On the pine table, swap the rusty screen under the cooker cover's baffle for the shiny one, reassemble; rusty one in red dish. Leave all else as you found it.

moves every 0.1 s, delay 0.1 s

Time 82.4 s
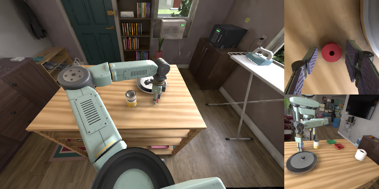C546 R523625359500600500537500593048e443556318

hold
R500500500500500500479
hold
hold
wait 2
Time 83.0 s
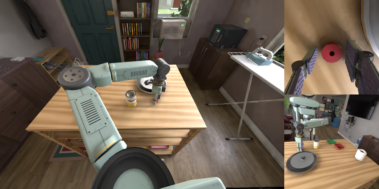C546 R523626359500600500537500593048e443557318

hold
hold
hold
hold
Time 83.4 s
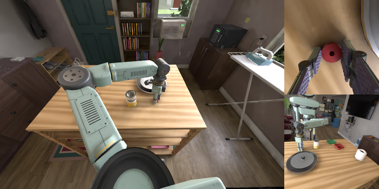C546 R523626359500600500537500593033e443557318

hold
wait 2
R500495500
R500488500500499500500
R500479501500495500500e501493498
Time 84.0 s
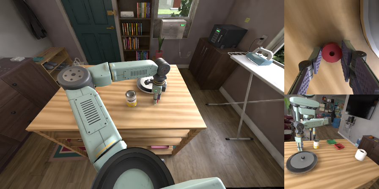C546 R523624359500600500537500593033e443556318

R499473504500490500500
R498468515500482500500
R498467526500474500500
R497475540500469500500
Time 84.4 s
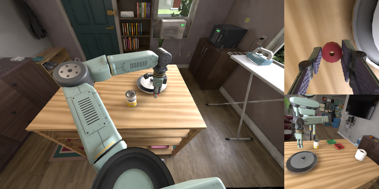C546 R523612363500600500518500598033e444551317

R495485551500466500500
R494494558500465500500
R495500556501467500500
R495502551501470501500
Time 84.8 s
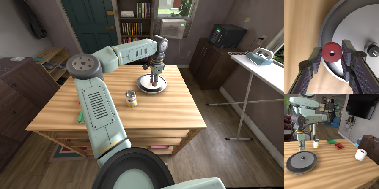C546 R521606384501600499470501595033e453547322

R495502543501474501500
R497502531501481500500
R498502521501487500500
R499502513501493500500
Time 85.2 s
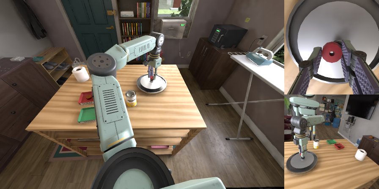C546 R519607400500600499440501580033e464549328

R499501508
hold
R500500501
hold
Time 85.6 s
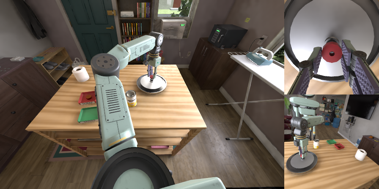C546 R518607403500600500436500577033e467550329

hold
R500501500
R500502500
R500504500
R500505500
R500505500
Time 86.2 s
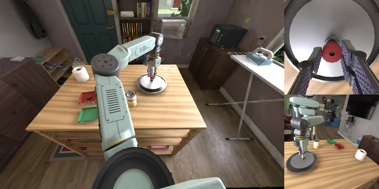C546 R519608403500600500437500577033e466551329

R500505500
R500505500
R500506500
hold
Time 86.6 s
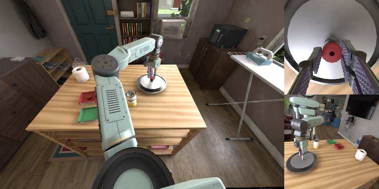C546 R519610403500600500437500577033e466552329

R500502500
R500500500
hold
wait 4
R500500500500515500500
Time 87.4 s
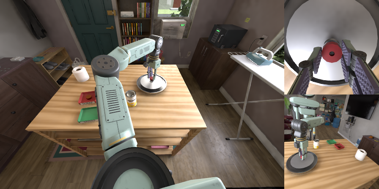C546 R519611403500600500437500577033e466552330

R500500500500531500500
R500500500500545500500
R500500500500553500500
R500500500500556500500
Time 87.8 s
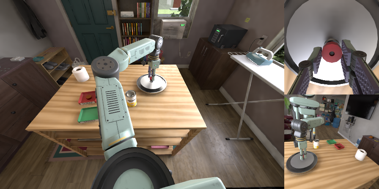C546 R518611403500600500479500598033e466553330

R500500500500558500500
R500500500500558500500
R500500500500557500500
R501500500500559500500
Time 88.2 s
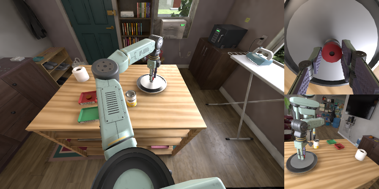C546 R518611403500600500558500582033e465556330

R501500500500559500500
R501500500500558500500
R501500500500558500500
R501500500500559500500
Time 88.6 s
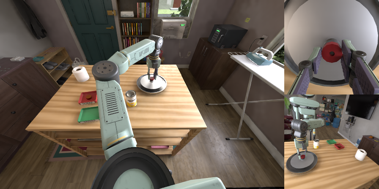C546 R518611403500600500599500512033e465558331

R501500500500559500500
R501500500500558500500
R501500500500558500500
R501500500500558500500
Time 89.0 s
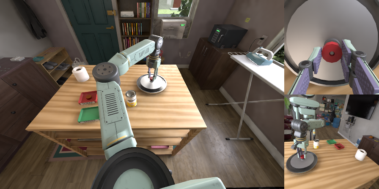C546 R518611403500600500575500434033e465560331

R501500500500558500500
R501500500500559500500
R501500499500559500500
R501500499500557500500
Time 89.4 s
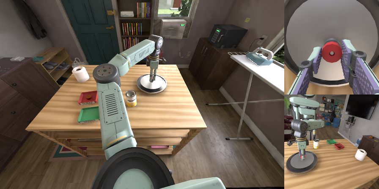C546 R518611403500600500502500400033e465561331

R501500499500559500500
R501500499500559500500
R501500499500559500500
R501500499500559500500
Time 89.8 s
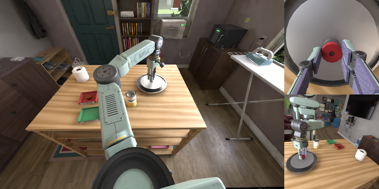C546 R518611403500600500427500432033e465563332

R500500499500557500500
R500500499500557500500
R500500499500556500500
R500500499500550500500
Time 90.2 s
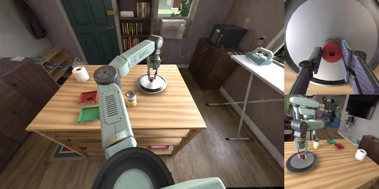C546 R518611403500600500400500508033e465564332

R500500500500540500510
R500500500500523500509
R500500500500504500500
R500500500500485500500
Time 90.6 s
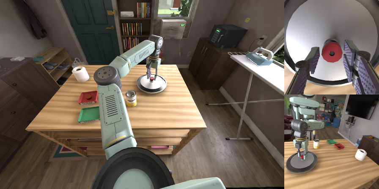C546 R519611403500600500415500552042e465564332

R500500500500471500500
R500500500500457500500
R500500500500448500500
R500500500500444500500e500501500
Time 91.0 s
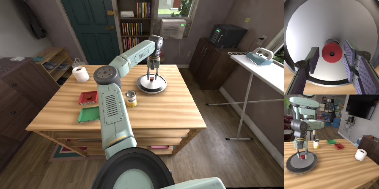C546 R519611403500600500400500506042e465564332

R500500500500443500500
R500501500500442500500
R500500500500443500500
R500500500500443500500
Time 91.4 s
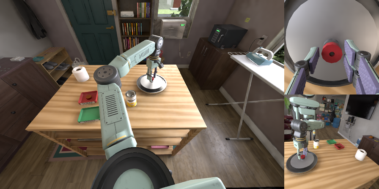C546 R519611403500600500428500431042e465563332

R500500500500442500500
R500500500500443500500
R500499500500442500500
R500499500500443500500
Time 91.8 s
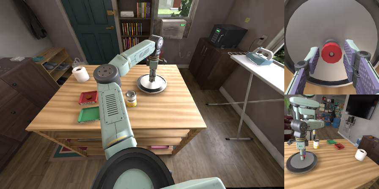C546 R519611403500600500502500400042e465562332

R500500500500442500500
R500501500500443500500
R500500500500442500500
R500500500500442500500
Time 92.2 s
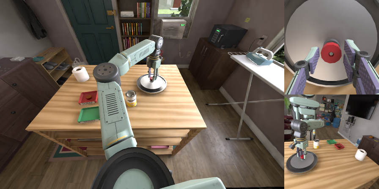C546 R519611403500600500576500435042e465560331

R499500500500443500500
R499500500500442500500
R500500500500442500500
R500500500500442500500
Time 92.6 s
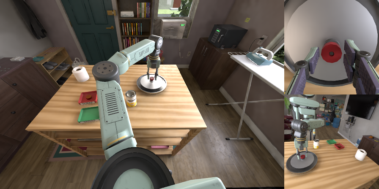C546 R518611403500600500599500512042e465558331

R500500500500443500500
R500499500500443500500e500497499
R500500500500441500500
R500500500500442500500
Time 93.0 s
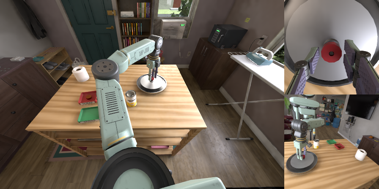C546 R518611403500600500558500581042e465556330

R500500500500441500500
R500500500500441500500
R500500500500444500500
R501500500500453500500
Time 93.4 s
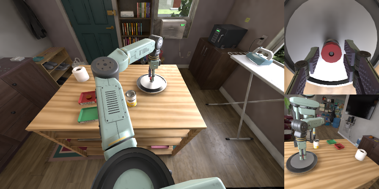C546 R518611403500600500478500597042e465554330

R500500500500463500486
R500500500500477500500
R500500499499489500500
hold
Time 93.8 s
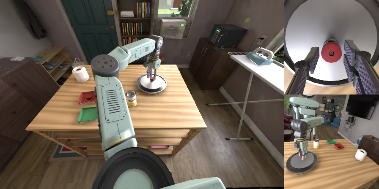C546 R518611403500600500437500577042e466552329

R500500500
hold
hold
hold
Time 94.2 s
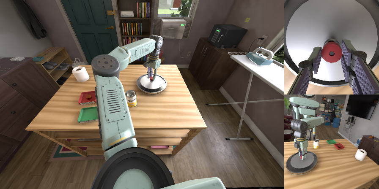C546 R518611403500600500436500577033e466552330

hold
R500500500500515500500
R500500500500532500500
R500500500500545500500
R500500500500553500500
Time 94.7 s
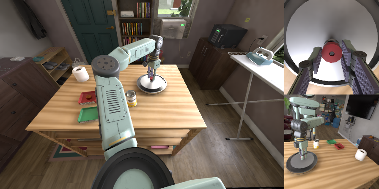C546 R518611403500600500453500588033e466552330

R500500500500557500500
R500500500500559500500
R500500500500559500500
R500500500500558500500
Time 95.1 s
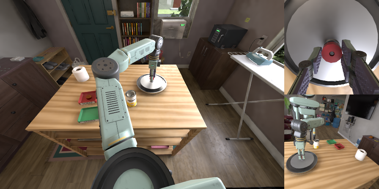C546 R518611403500600500530500595033e465555330

R501500500500558500500
R501500500500558500500
R501500500500559500500
R501500500500559500500
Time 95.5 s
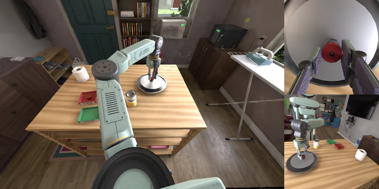C546 R518611403500600500590500543033e465557331

R501500500500559500500
R501500500500558500500
R501500500500557500500
R501500500500557500500
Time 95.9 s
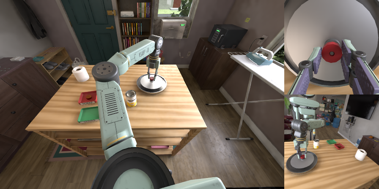C546 R518611403500600500592500460033e465559331

R501500500500558500500
R501500500500557500500
R501500500500558500500
R501500499500559500500
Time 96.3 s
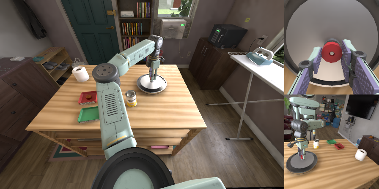C546 R518611403500600500534500406033e464561331

R501500499500558500500
R501500499500558500500
R501500499500558500500
R501500499500557500500
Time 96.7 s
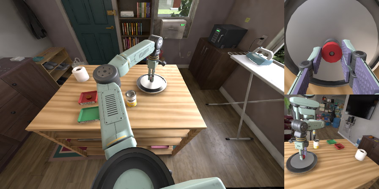C546 R518611403500600500451500413033e465562332

R501500499500558500500
R500500499500558500500
R500500499500558500500
R500500499500557500500
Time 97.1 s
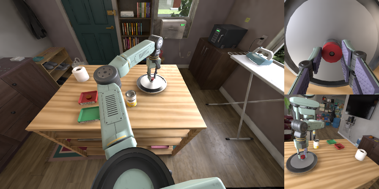C546 R518611403500600500403500476033e465563332

R500500500500550500500
R500500500500540500510
R500500500500523500509
R500500500500504500500
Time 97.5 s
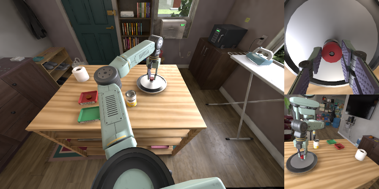C546 R518611403500600500411500546033e465564332

R500500500500483500500
R500500500500467500500
R500500500500453500500
R500500500500446500500e500500500
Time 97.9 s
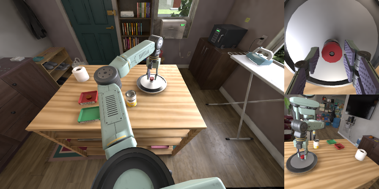C546 R519611403500600500405500530042e465564332

R500500500500443500500
R500500500500442500500
R500500500500442500500
R500500500500441500500
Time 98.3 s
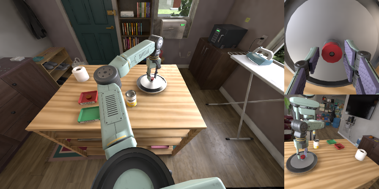C546 R519611403500600500412500453042e465563332

R500500500500442500500
R500500500500443500500
R500500500500443500500
R500500500500442500500
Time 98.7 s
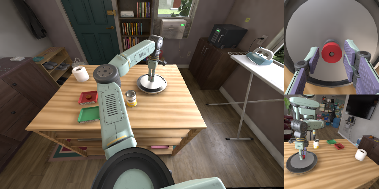C546 R519611403500600500476500403042e465562332

R500500500500442500500e500499500
R500500500500442500500
R500500500500441500500
R500500500500442500500
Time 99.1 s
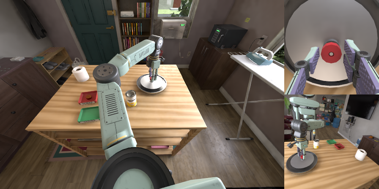C546 R519611403500600500556500417042e465561331

R500500500500443500500
R500500500500442500500
R500500500500443500500
R500500500500442500500
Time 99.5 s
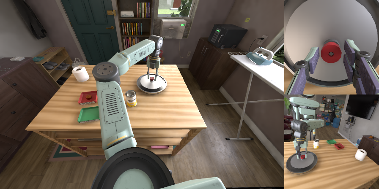C546 R519611403500600500599500486042e465559331

R500500500500442500500
R500500500500443500500
R500499500500442500500
R500500500500443500500
